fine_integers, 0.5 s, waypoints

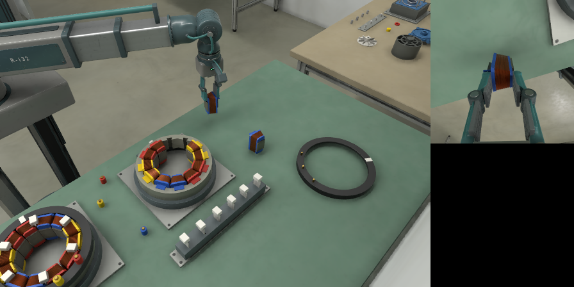R 446 539 118, 0 0 -100, -32 -95 0, 29. Base. Camera 1066 -15 767, -51 47 -73, 69 73 -1
44583,53909,11827,-30990,5060,79,2860,0,0,0

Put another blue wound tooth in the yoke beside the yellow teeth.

50096,39917,18475,-30930,-5414,47,75,0,19,0
